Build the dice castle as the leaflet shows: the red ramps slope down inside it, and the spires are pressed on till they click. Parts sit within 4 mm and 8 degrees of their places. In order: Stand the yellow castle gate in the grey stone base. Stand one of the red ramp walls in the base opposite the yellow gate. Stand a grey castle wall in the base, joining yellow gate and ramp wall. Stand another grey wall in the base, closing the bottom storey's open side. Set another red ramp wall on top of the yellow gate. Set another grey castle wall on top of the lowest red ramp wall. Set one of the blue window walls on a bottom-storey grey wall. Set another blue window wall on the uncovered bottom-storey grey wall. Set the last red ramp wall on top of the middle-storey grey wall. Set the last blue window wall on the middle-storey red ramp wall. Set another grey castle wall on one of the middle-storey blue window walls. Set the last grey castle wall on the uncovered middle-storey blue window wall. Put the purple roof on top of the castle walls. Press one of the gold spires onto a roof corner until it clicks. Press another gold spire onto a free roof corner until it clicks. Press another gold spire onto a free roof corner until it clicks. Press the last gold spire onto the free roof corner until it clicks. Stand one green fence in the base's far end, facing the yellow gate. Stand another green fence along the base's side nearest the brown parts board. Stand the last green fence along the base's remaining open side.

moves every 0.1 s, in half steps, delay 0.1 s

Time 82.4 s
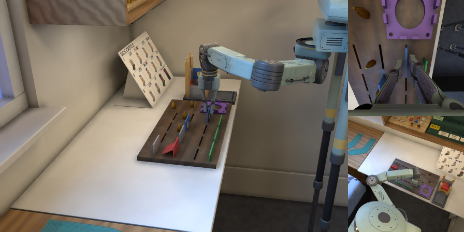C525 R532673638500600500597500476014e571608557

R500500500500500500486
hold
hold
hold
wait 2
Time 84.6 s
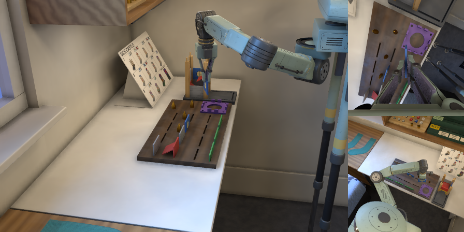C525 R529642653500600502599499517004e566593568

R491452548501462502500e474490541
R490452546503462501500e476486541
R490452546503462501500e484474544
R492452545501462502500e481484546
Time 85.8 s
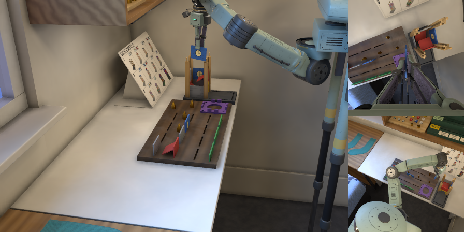C525 R523616684495600503552500586004e555582599

R494506557501464502500e484504556
R494508555501466502500e492496549
R496508549501470502500
R498506530501482502500
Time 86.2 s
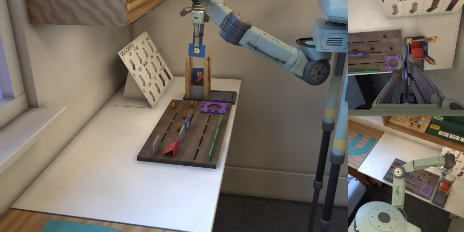C525 R522617696494600502528500596004e552582611

hold
hold
hold
hold
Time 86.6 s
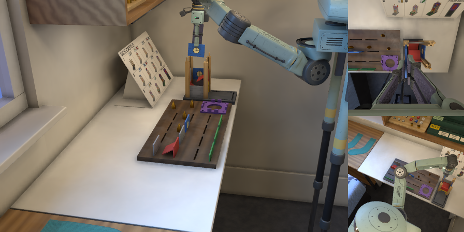C525 R522617698493600502523500597004e552581614

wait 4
R501520502
R503538501
R504540498
R504528498499498498500
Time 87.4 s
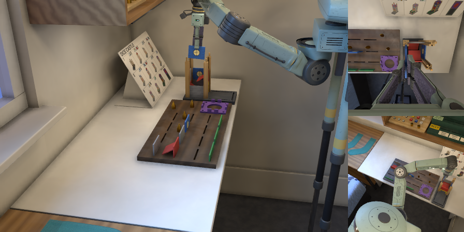C525 R523621698493600502523500597004e551583613

R498516501498498492500
R495512503495500487500
hold
R498502501
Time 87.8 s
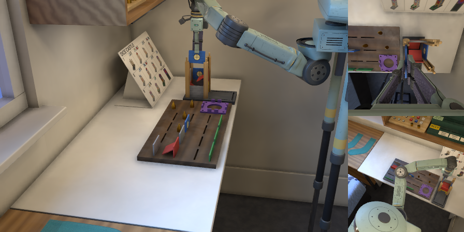C525 R522626698499600500522500597004e549585614

R500498500500500500500
hold
R500504500
R500518500
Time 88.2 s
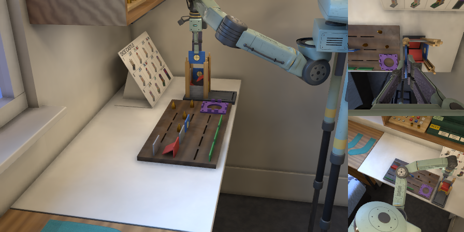C525 R522626698500600499523501597004e549586615

R499536498
R499560498
R500578500
R500586500
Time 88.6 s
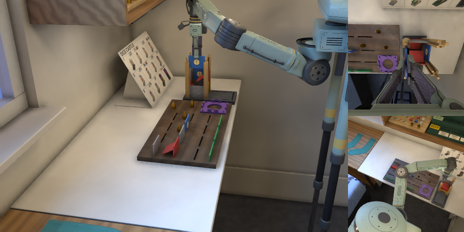C525 R522633698500600499523501597004e548589614

R500582500
R500568500
R500548500
R500524500
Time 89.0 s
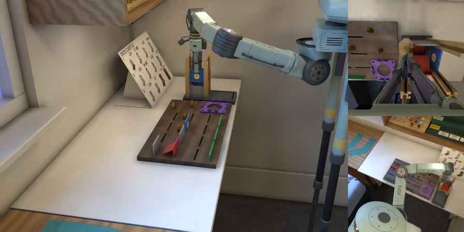C525 R522651698500600499523501597004e545596612

R500508500
hold
hold
R500500500500500500510
